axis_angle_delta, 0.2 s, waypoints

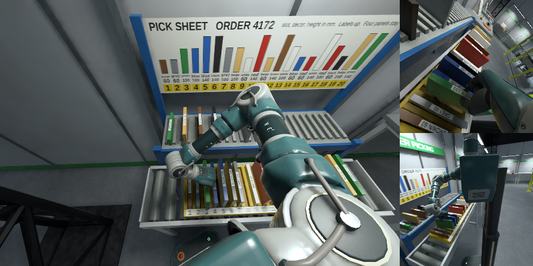R 320 -164 928, -2 -1 -100, -40 -91 1, 3, tips 15 34 123, 16 60 125, 7 45 63, -10 42 56, -22 41 51. Base. Head -26 52. Camera 121 -37 1578, 55 -27 -79, -44 -90 0

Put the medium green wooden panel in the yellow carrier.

position: 0.0 0.0 0.0; rotation: 0.90 -0.42 0.05 0.1; gripper: 0.0; thumb: 0.5 3.5 -1.8; index: 0.8 -3.5 -2.0; middle: 0.0 0.0 0.0; ring: 0.0 0.0 0.0; little: 0.1 -0.1 0.0
base: 0.0 0.0 0.0
head: 0.2 -0.1
